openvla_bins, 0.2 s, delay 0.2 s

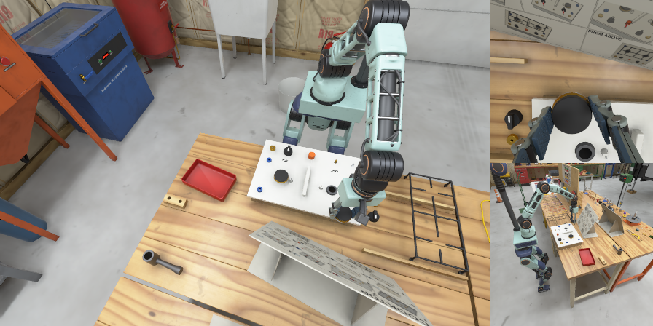R 313 159 751, 6 54 84, -100 4 5, 54. Base. Camera 1717, -6 -56 -82

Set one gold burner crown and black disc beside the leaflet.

129 151 152 131 142 151 86 128 128 128
